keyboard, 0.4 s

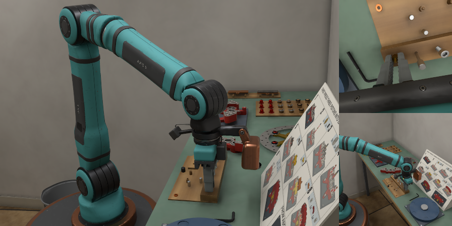R 59 468 787, 0 100 0, 25 1 97, 11. Camera 505, -3 32 95, 100 9 0

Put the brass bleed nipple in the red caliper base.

> d4 r53 w9 x11
